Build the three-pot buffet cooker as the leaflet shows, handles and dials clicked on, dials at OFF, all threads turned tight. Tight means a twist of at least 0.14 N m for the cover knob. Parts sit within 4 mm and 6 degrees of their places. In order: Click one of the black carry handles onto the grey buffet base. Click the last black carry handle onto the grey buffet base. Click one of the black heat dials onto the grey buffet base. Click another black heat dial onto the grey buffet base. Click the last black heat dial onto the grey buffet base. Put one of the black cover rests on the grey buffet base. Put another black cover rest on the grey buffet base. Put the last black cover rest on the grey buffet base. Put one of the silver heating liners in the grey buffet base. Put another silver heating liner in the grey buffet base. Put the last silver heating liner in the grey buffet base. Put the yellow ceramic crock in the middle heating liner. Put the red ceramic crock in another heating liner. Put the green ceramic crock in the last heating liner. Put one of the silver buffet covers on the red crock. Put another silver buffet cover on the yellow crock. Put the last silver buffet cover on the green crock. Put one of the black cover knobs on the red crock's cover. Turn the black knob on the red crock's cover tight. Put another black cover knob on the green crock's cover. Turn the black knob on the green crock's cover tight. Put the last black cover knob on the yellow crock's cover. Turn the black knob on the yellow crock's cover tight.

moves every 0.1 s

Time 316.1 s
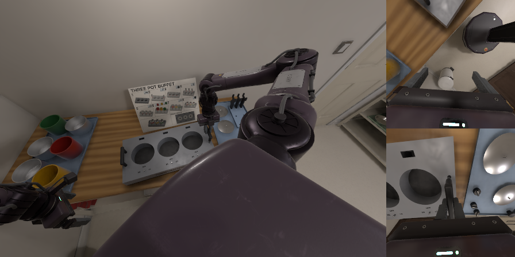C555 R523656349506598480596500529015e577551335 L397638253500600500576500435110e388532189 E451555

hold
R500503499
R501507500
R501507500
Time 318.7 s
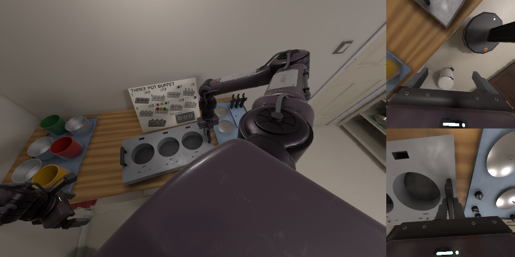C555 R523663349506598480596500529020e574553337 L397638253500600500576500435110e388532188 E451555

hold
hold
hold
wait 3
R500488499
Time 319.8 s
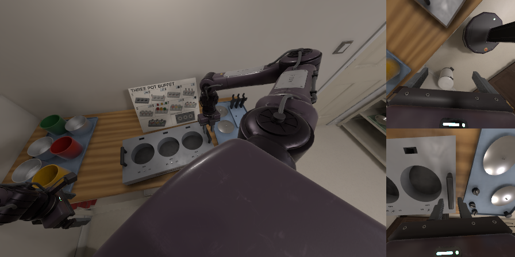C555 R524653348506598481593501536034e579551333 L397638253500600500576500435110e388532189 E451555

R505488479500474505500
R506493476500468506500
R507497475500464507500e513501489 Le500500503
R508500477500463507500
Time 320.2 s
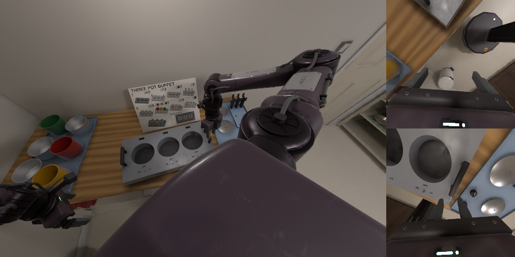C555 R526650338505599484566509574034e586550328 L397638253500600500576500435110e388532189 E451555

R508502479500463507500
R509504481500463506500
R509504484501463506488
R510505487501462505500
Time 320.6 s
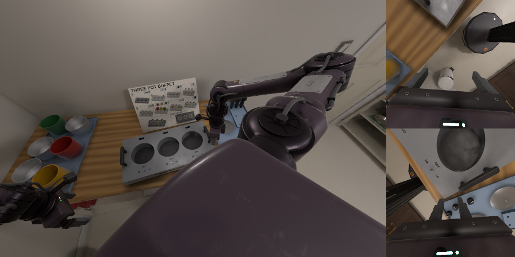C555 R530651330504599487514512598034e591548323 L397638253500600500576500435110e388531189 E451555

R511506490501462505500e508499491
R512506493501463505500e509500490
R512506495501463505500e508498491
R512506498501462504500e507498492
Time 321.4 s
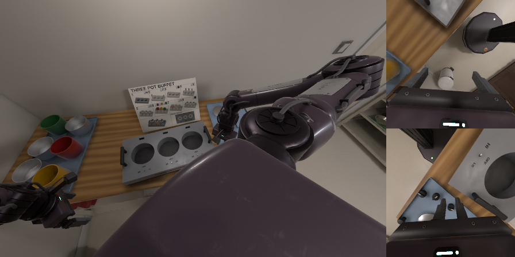C555 R541658329502600494414505550022e597546315 L397638253500600500576500435110e388532189 E451555

R516510511502462503500
R516511514502462503500
R516512516502462502500e499501502
R515513517502465501500
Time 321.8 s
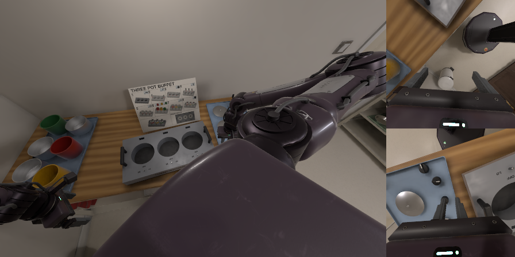C555 R548664336501600497400501494022e598544314 L397638253500600500576500435110e388532189 E451555

R514514517502468501500
R512516515501473501500
R509517512501478501500
R506516507501486501500
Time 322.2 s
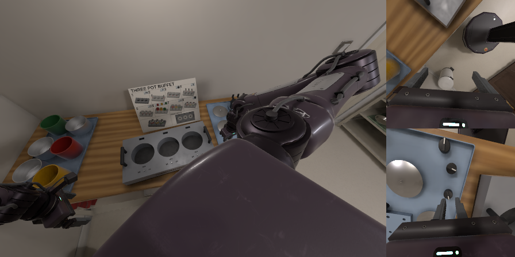C555 R553671343500600499412500453022e595545318 L397638253500600500576500435110e388532189 E451555

R504513503501493500500
R502507500
hold
hold
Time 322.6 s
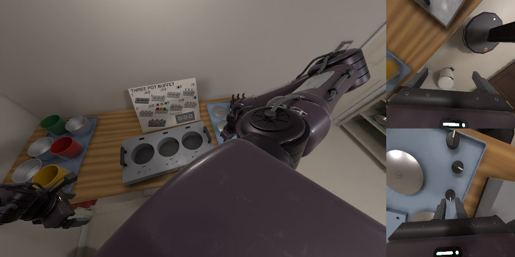C555 R554675344500600500415500448022e593546320 L397638253500600500576500435110e388532189 E451555

R501507499501498500500
R502514500501497500500
R501514499500498500500
R500511499
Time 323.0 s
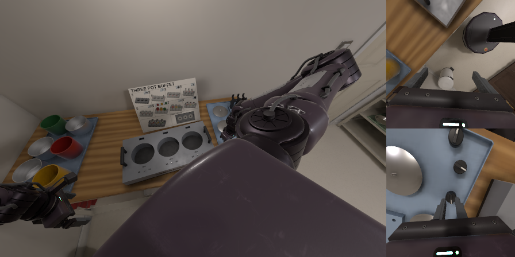C555 R554680345500600500416501445022e590547324 L397638253500600500576500435110e388532189 E451555

R500508498
R500505498
R500502498
hold
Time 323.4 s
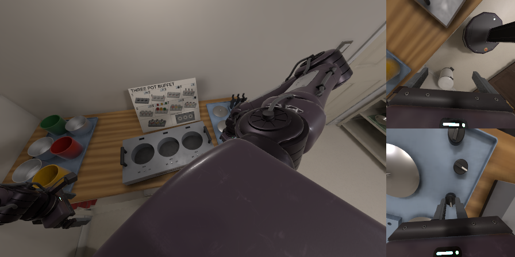C555 R554683344500600500416500445022e588548326 L397638253500600500576500435110e388532189 E451555

R500500499
R500500499500500500478
hold
hold
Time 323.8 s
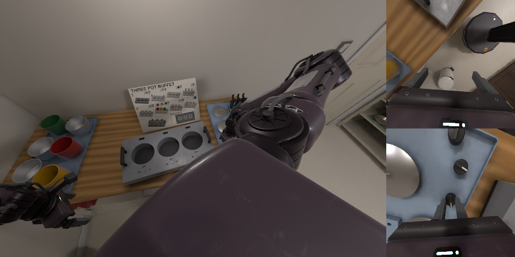C555 R554683344500600500416500445022e588549326 L397638253500600500576500435110e388532189 E451555

hold
hold
hold
hold
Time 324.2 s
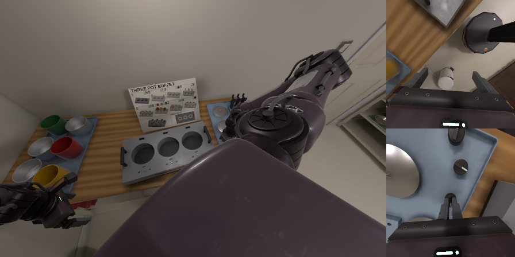C555 R554683344500600500416500445007e588549326 L397638253500600500576500435110e388532189 E451555

hold
R500497499
R500491499
R500484499
R500478499
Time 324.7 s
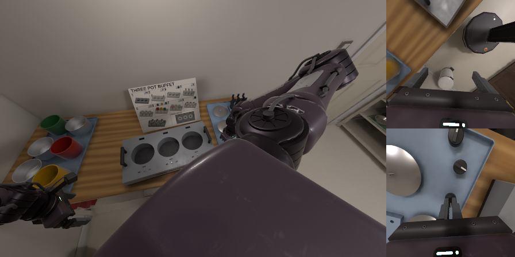C555 R554680344500600500416500445007e590547323 L397638253500600500576500435110e388532189 E451555

R500476498
R500480499
R500486499
R500493499
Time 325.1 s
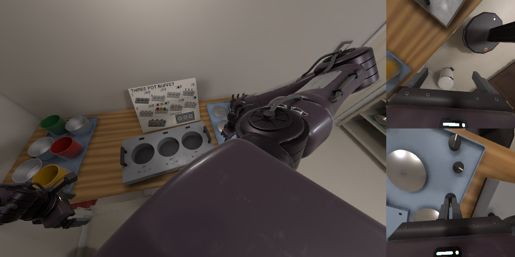C555 R554671345500600500416500445007e594544318 L397638253500600500576500435110e388532189 E451555

hold
R500499499
hold
R499498498
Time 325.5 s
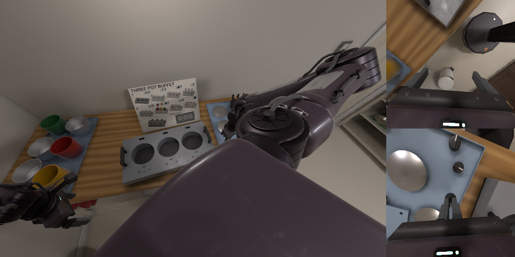C555 R554671344500600500416500445007e595543318 L397638253500600500576500435110e388532189 E451555

R494494493
R486489487500501500500e503502496
R476484480500502500500
R466480474500503500500
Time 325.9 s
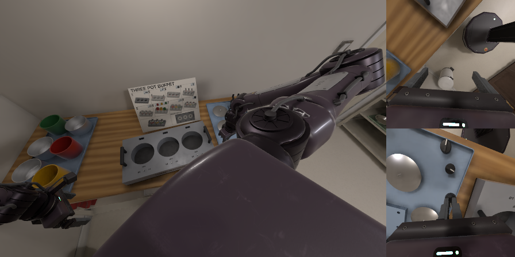C555 R548666339500600500416500446007e596543316 L397638253500600500576500435110e388531189 E451555

R458480469500503500500
R453483467500503500500
R450487467500504500500
R449490468500504500500
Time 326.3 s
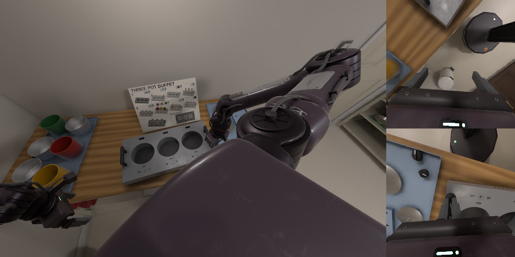C555 R527658326500600501413500451007e589547325 L397638254500600500576500435110e388531189 E451555

R448492470500504500500
R446494471499504500500
R445495473499504500500e432519537
R444495475500505500500
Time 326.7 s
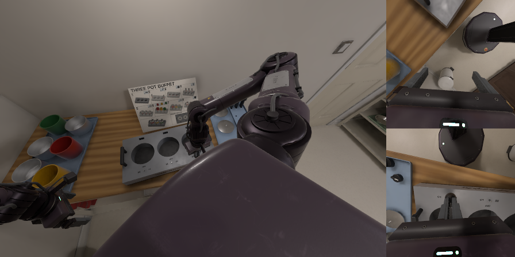C555 R503656313500600500410500456007e565556341 L397638253500600500576500435110e388531189 E451555

R443494477500505500500
R443494478500504500500e424510511
R442493480500504500500e424497505
R442493482500504501500e426487497
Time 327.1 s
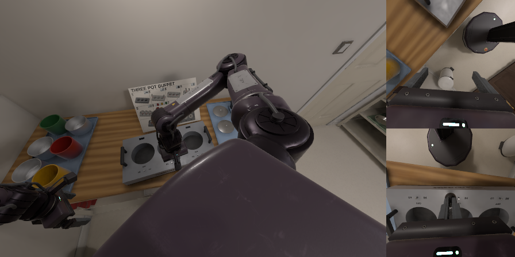C555 R478653305500600500407500462007e532559347 L398638253500600500576500435110e389531189 E451555

R441494485500504501500e433489490
R442496487500504500500e439489485
R446500489500504500500e447492482
R452505492500503501500
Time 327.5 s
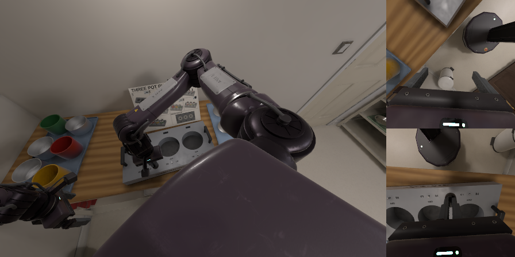C555 R452652299501600500405501468007e505554341 L398638253500600500576500435110e389531189 E451555

R461510495500502501500
R472513497500502501500
R484514498
R494512499
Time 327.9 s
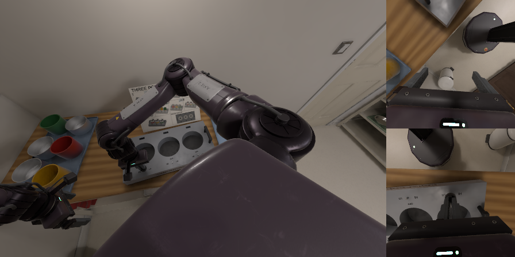C555 R438658297500600500404500471007e494558335 L398638253500600500576500435110e389531189 E451555

R499507500
hold
hold
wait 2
R502499500
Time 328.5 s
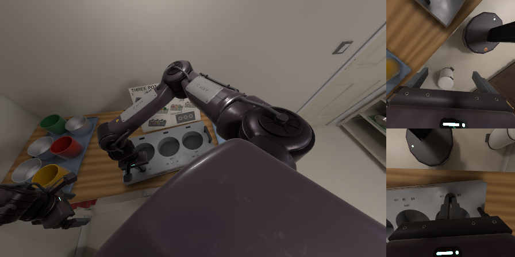C555 R438660297500600500404500471007e493559334 L398638253500600500576500435110e389531189 E451555

R503499501
hold
R502500501
hold
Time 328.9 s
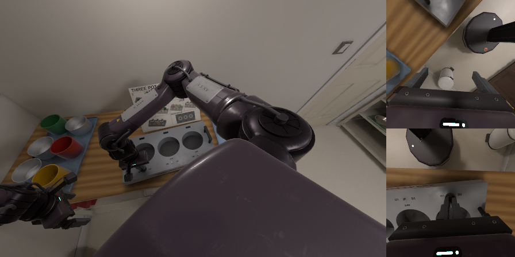C555 R438660298500600500404500471007e494559335 L398638253500600500576500435110e389531189 E451555

hold
R501503499500501500500
R501507499
R501508499
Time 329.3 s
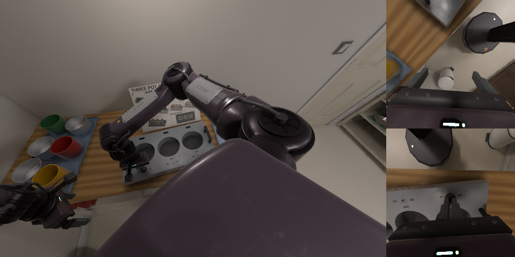C555 R438662298500600500404500472007e494560334 L398638253500600500576500435110e389531189 E451555

R501507499
R501506500
R502505500
R502503500
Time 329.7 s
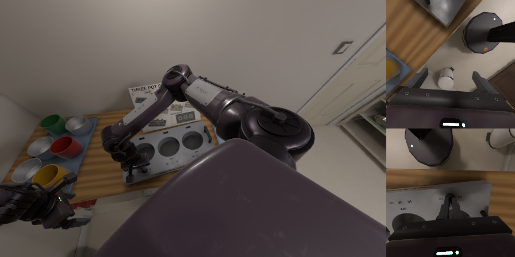C555 R438665298500600500404500472007e493562334 L398638253500600500576500435110e389531189 E451555

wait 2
R501499499
R501500499
R501505500
R501509500
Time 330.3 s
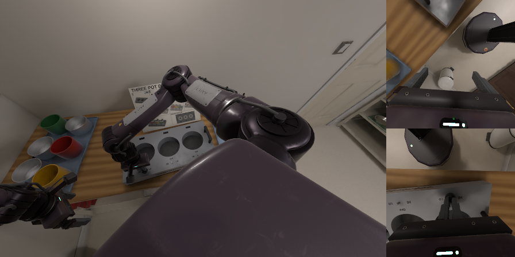C555 R438665298500600500404500472007e493563334 L398638253500600500576500435110e389531189 E451555

hold
hold
R501503500
R501499500
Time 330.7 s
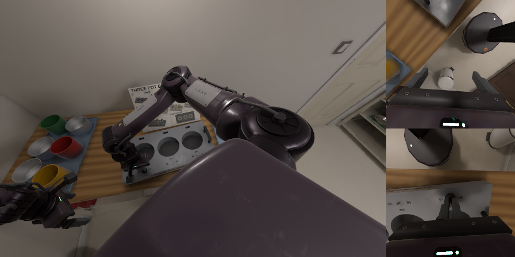C555 R437666298500600500404500472007e492563334 L397638253500600500576500435110e388531190 E451555

R501498500
hold
hold
hold
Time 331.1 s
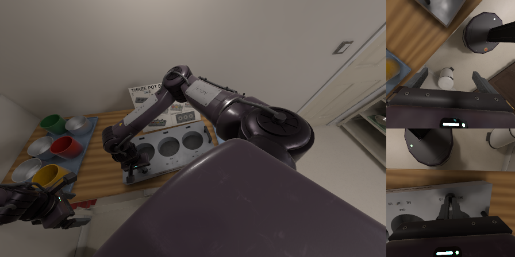C555 R438666298500600500404500472007e493563334 L398638253500600500576500435110e389531189 E451555

hold
R501499500500500500515
hold
hold
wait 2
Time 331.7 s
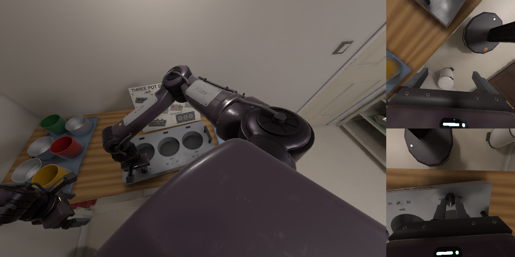C555 R438666298500600500404500472022e493563334 L398638253500600500576500435110e389531189 E451555

hold
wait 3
R502491500
R503482502500501500500
R508479510500506500500
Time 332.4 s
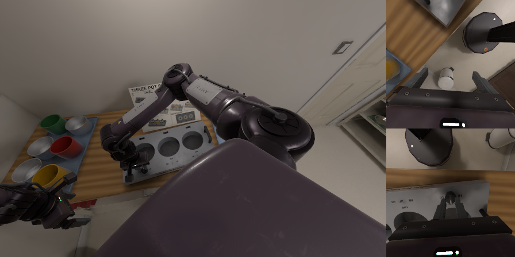C555 R438662298500600500404500472022e494561335 L398638253500600500576500435110e389531189 E451555

R515479521500511500500e519487514
R523481536500518500500e533487520
R531485546500524500500e544490522
R536489550500527500500e547493519
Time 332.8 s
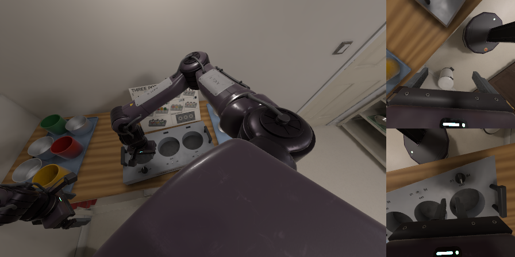C555 R447654313500600500400500499022e509556343 L398638253500600500576500435110e389531189 E451555

R538492549500529500500e549495515
R540496547500531500500e551497511
R542498545500533500500e548499506
R545499541500535499500e547500502
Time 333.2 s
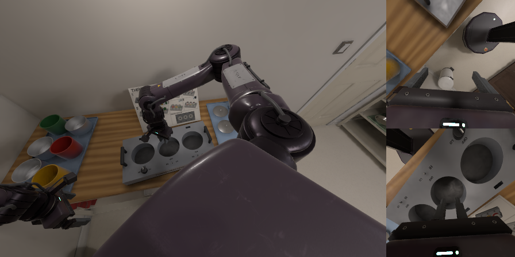C555 R465652334499600500411499546022e532554348 L398638253500600500576500435110e389531189 E451555

R548500537500536499500e547497499
R550500531500536500500
R550499524500536500500
R551498517500537500500
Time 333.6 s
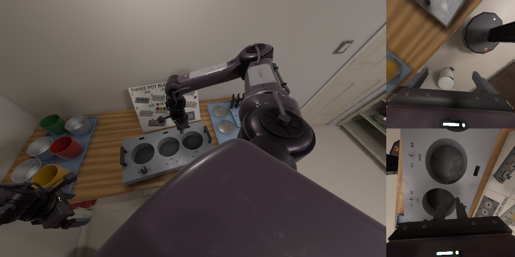C555 R486651349500600500450500586022e555553345 L398637253500600500576500435110e388531188 E451555

R552498510500537500500
R552497504500536499500
R552497498500536499500
R553499491500537499500
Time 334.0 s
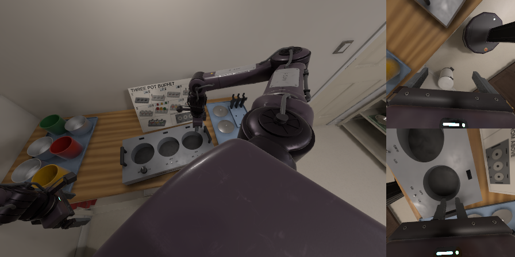C555 R509651351500600500505500600022e575551336 L397637253500600500576500435110e388531189 E451555

R554501484500537500500
R555503477500536500500
R555506471500535500500e538490459
R552509467500533500500e533491457
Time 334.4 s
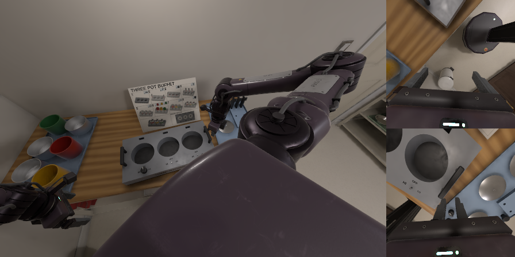C555 R534652342500600500558500581022e594547318 L397638253500600500576500435110e388531189 E451555

R549512464500532500500e528490455
R546517462500530500500e521489459
R543521462500527500500e516490462
R539523464500524500500e512494466
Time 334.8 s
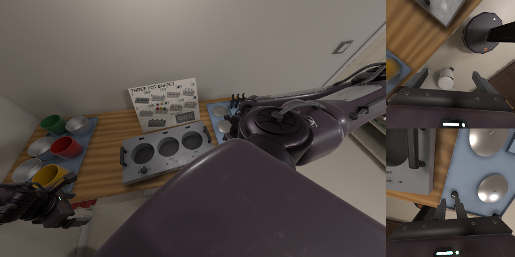C555 R555661327500600500589500546022e605542299 L397638254500600500576500435110e388532189 E451555

R534524466500521500500
R527523473500516500500
R520521480500512500500
R511517487500507500500
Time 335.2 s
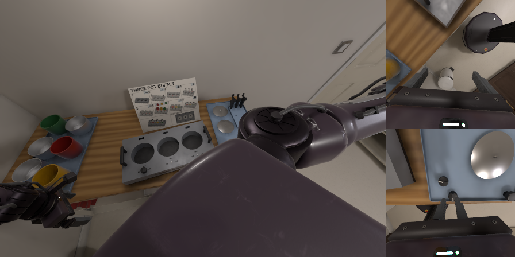C555 R567671315500600500598500521022e607541291 L397638254500600500576500435110e388531190 E451555

R505513492500503500500
R502507497
hold
hold
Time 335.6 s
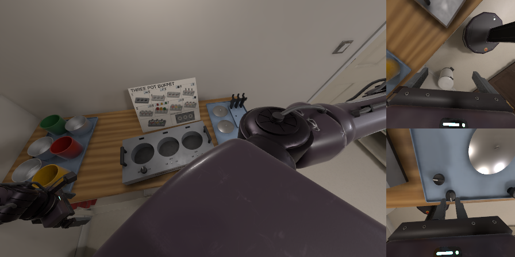C555 R568675313500600500598500519022e607543292 L397638254500600500576500435110e388531189 E451555

hold
hold
R500499498
R499499497
hold
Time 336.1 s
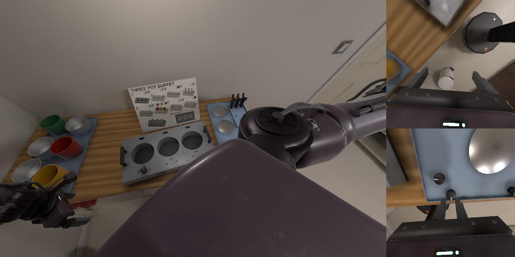C555 R568675313500600500598500519022e607543292 L397638254500600500576500435110e388531189 E451555

hold
hold
R501507499501499500500
R503514501501498499500
R506513504501499499500e486497539
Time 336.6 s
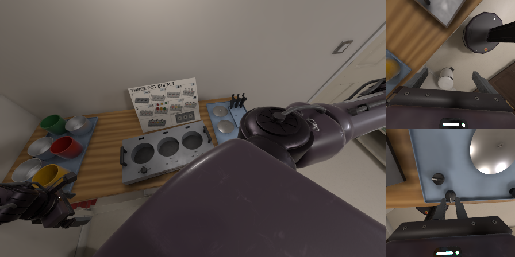C555 R569678313500600501598499520022e606545295 L397638254500600500576500435110e388531190 E451555

R501511500500500500500e473487562
R496511495499500501500e476495548
R496508496e487502523
hold
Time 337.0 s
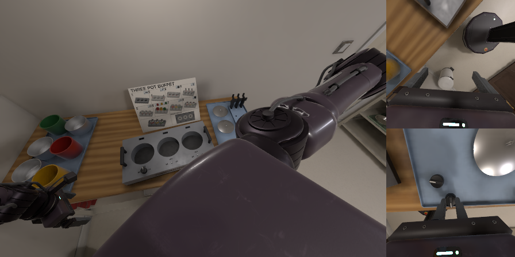C556 R568683313500600500598500520022e598542313 L397638253500600500576500435110e388531189 E451555

hold
hold
R500500499500500500478
hold
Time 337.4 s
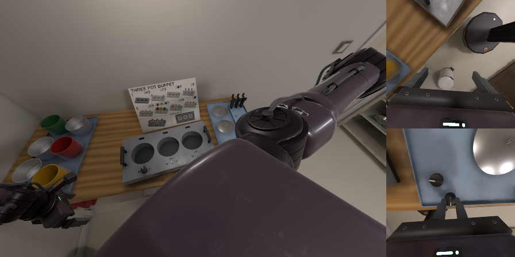C555 R568683313500600500598500520022e597543314 L397638254500600500576500435110e388531190 E451555

hold
hold
hold
R501499498
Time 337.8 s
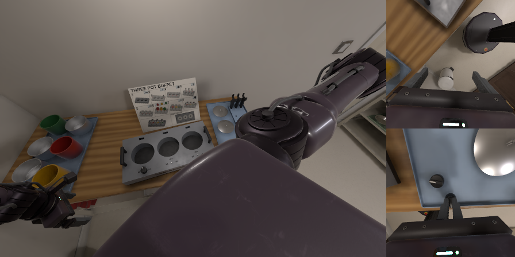C555 R568683313500600500598500520007e597543314 L397638253500600500576500435110e388531189 E451555

hold
hold
R500498499
R500491499e501493497
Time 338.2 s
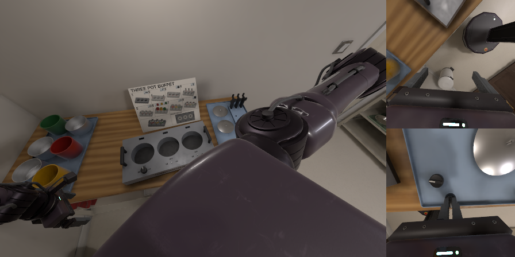C555 R568683313500600500598500520007e597542314 L397638254500600500576500435110e388531189 E451555

R500484498e502487494
R500478498e503480491
R500476499e503479489
R501481498e502484490
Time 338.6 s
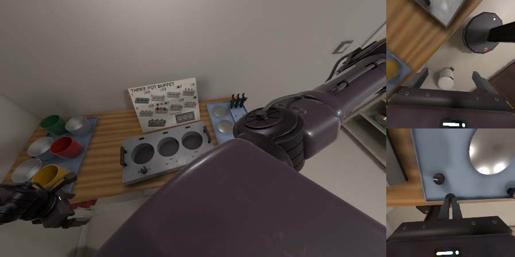C555 R568674313500600500598500520007e599534310 L397638253500600500576500435110e388532189 E451555

R500487499
R500493499
hold
hold
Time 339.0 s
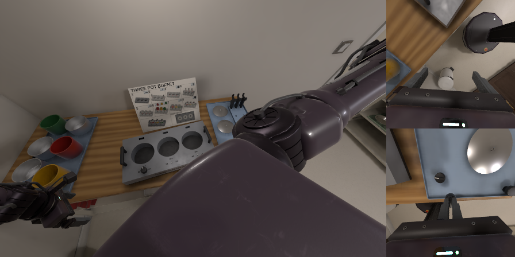C555 R568670313500600500598500520007e599531307 L397638254500600500576500435110e388531189 E451555

R495495505500495500500
R487489513500488500500
R479483520500481500500
R472478527500475500500
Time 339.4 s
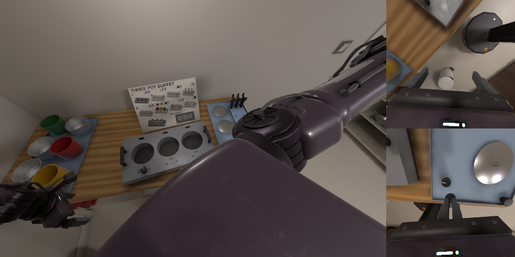C555 R563666319500600500593500537007e599530308 L397638254500600500576500435110e388531190 E451555

R466474531500469500500
R462473532500465500500e496509512
R461474530500464500500e494514516
R462477526501465500500e490517520
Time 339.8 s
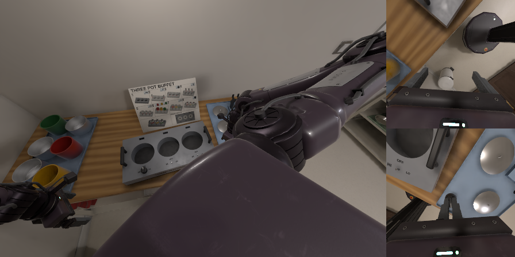C555 R547655333500600500562501578007e597533312 L397638254500600500576500435110e388532189 E451555

R462481521501465500500
R462485516500464500500
R462490511500464500500
R462494507501464500500
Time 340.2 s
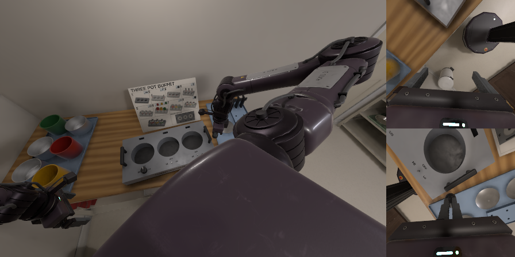C555 R530648341500600500511500599007e591540322 L397638253500600500576500435110e388531189 E451555

R462497503501464500500
R463499499500465500500
R463501494500465500500
R463502489501464500500
